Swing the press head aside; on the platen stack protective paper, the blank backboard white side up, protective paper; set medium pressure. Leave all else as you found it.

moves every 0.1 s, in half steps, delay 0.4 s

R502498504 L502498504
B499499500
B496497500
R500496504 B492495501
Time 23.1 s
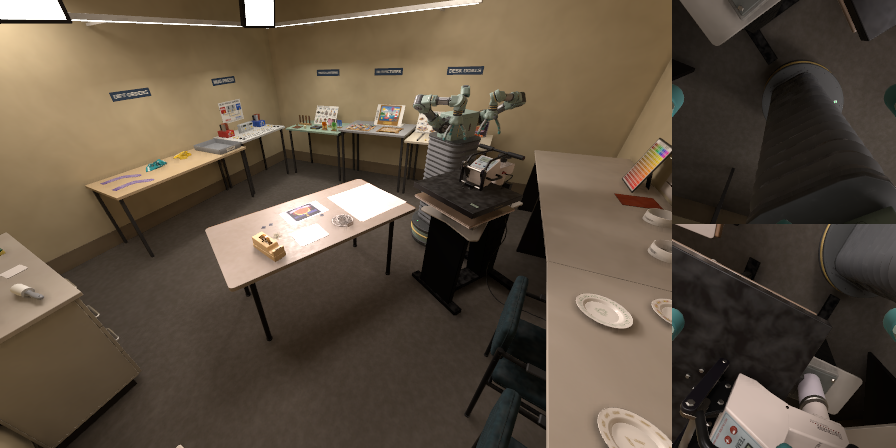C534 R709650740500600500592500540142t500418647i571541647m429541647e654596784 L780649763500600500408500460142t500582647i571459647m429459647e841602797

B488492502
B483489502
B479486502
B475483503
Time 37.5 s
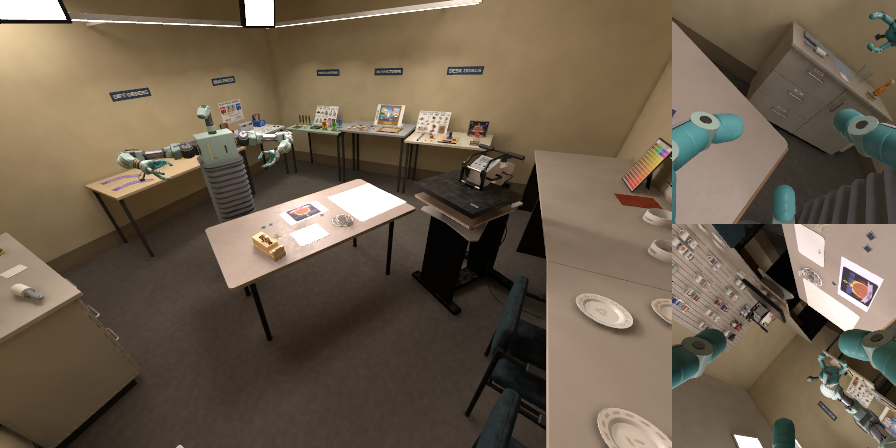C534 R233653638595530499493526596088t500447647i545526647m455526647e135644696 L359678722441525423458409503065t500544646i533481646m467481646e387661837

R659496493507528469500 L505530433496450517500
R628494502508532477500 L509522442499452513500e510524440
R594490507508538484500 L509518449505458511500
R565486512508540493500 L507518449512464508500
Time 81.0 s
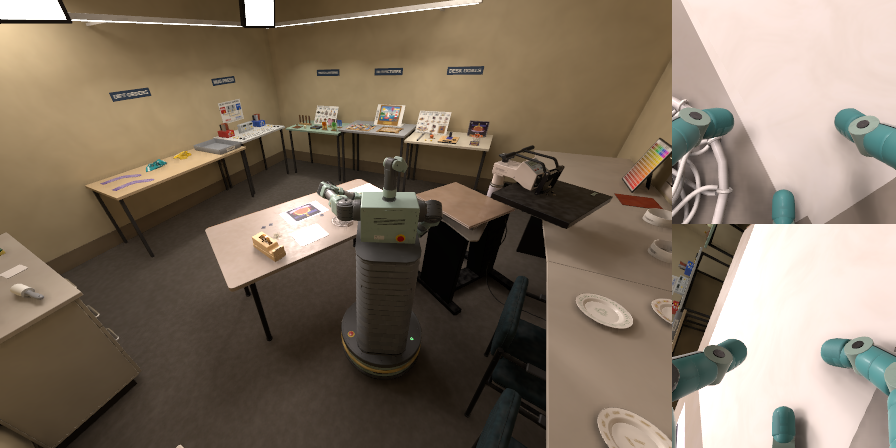C534 R578775713473536589511593466060t500462647i533519647m467519646e624750596 L533774688496584554583473549077t500548646i541477647m461477646e476693634

R573502489 Lm487493501
R576502486i501503500m502503500
R568502476500502500500m502504500 Lm486493501
R555504460500504500500i502504500 Lm486493501
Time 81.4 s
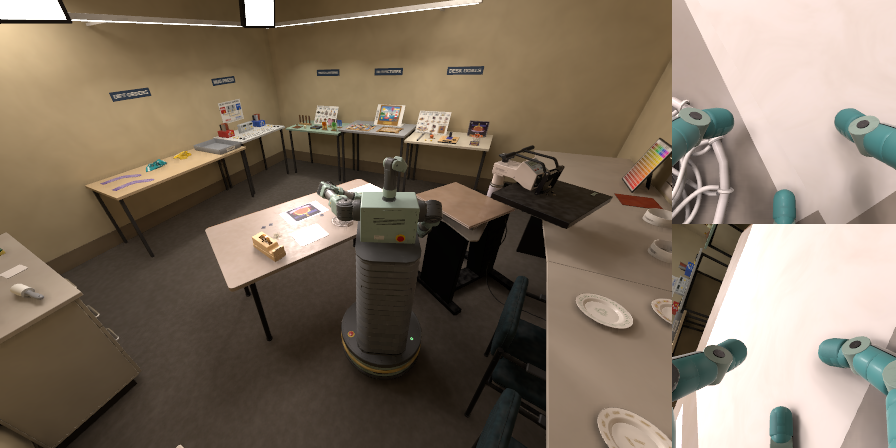C534 R583776712473535590510594466059t500462647i532517646m466517646e627750596 L532774688496584554583472549078t500548646i541477647m461478646e476693634

R537504442500504500500
R526504427500504500500e524540432 Lm485493501
R521504418499504498500i501504501m502504501 Lm485492501
R517504415i501504501 Lm484492501
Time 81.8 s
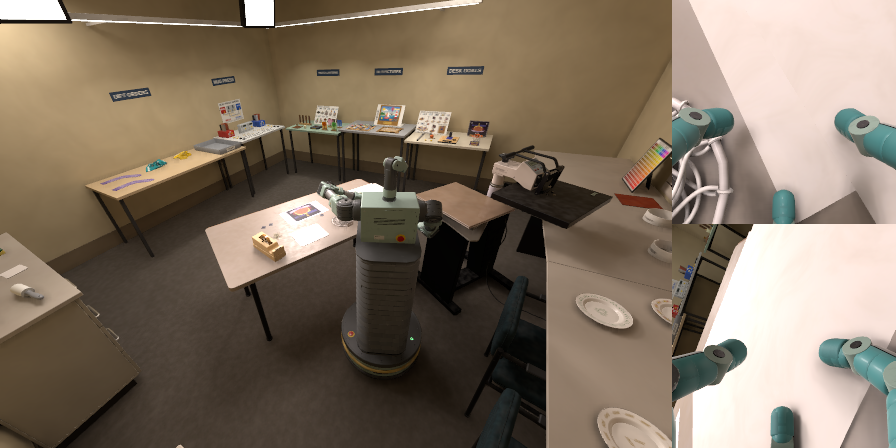C534 R595776709473535590510594466059t500462647i532517646m467518646e638750593 L533774689496584554583473549078t500548646i541477647m461477646e476693634

R516504418i500505501
R514504419m500505500
R518500421499500503500i499504500 Lm484492500
R522494426499502503500m499505500 Lm483492500
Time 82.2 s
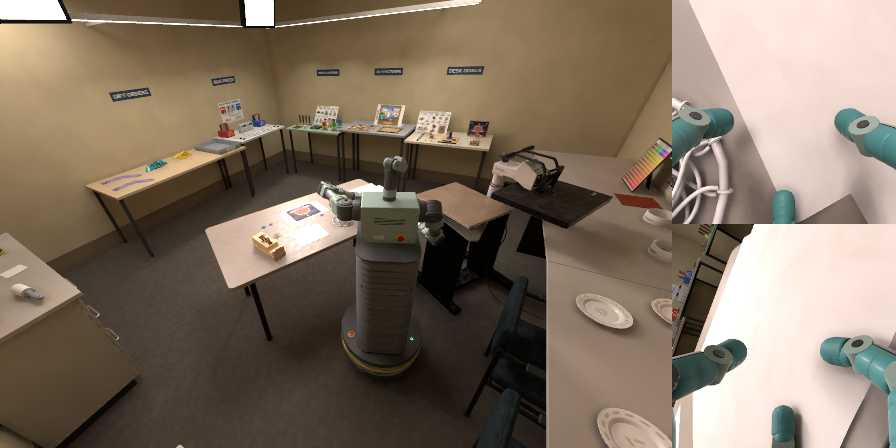C534 R600776697476535590509594466059t500462647i534518647m468518647e644756582 L533773689496584554583473549078t500548646i541477647m460477647e476693634

R526488431497504510500t500501499i498499499m502500499
R534484434497506519500t500508498i490492497m510493497e527508435
R538482435494508528500t500517495i480486492m521485492 Lm483492500
R539486432495510535500t500501500i500499500m499499500
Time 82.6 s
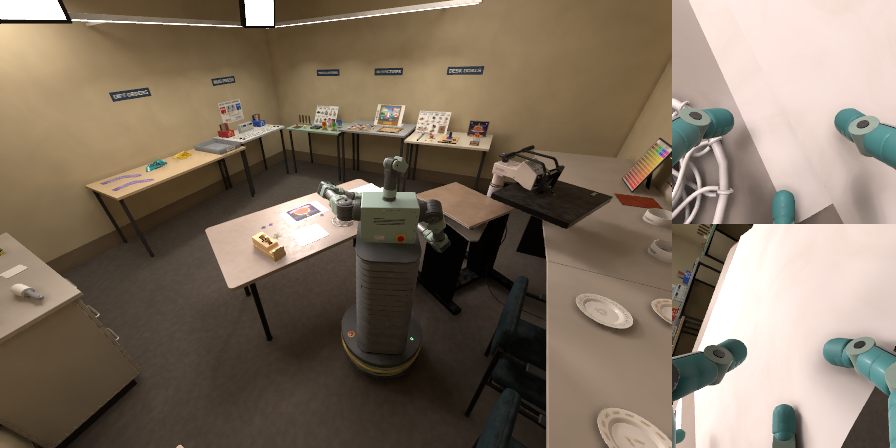C534 R603776683476536590508593465060t500462647i533521647m469519647e649760570 L533773689496584554583473549078t500548646i541477647m460477647e476693634

R538488439494510533500t500506499i492495498m507495498 Lm483492500
R528492452496508528500t500493503i508504504m489506504 Lm482492500
R518492471496506517500
R507496484 Lm482491500
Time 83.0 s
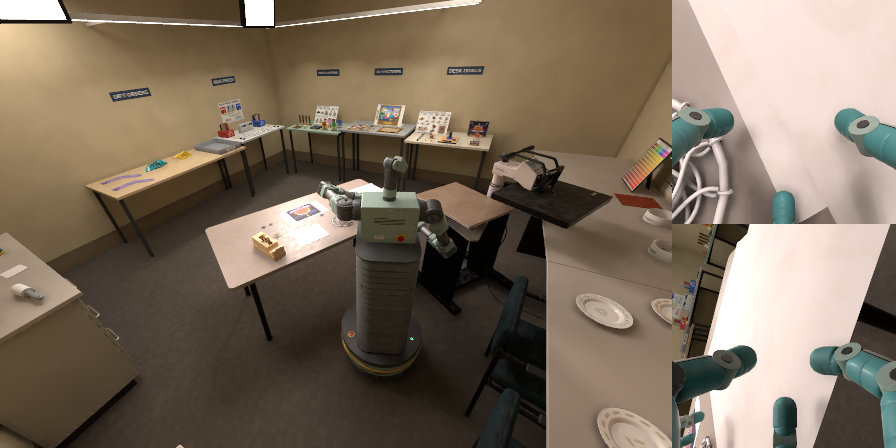C534 R609774672475535590496593463033t500473644i521512643m481511643e655761558 L533773689496584554583473549079t500548646i541477647m459476647e476693634

R502496495499502503500
R499498498
Ri501501500 Lm481491500
hold
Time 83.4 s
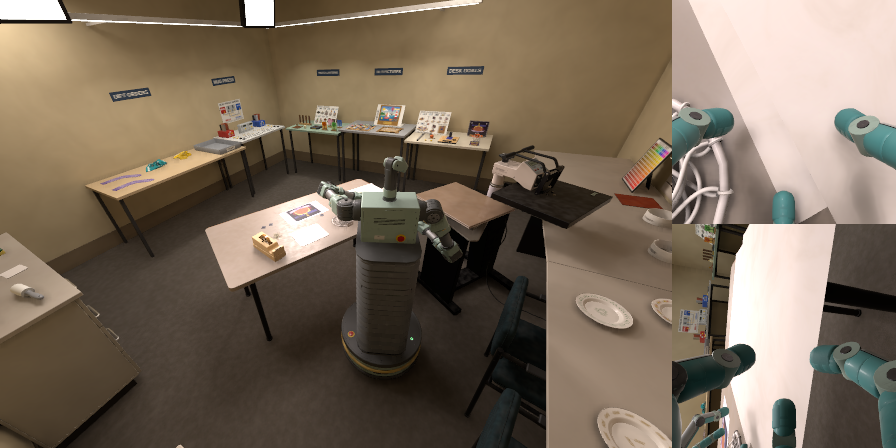C534 R614772664474534591480590461046t500468646i526515646m473516646e659761548 L533773689496584554583473549079t500548646i541477647m459476647e476693634

hold
Lm481491499
R498502501
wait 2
Lm481491500
hold
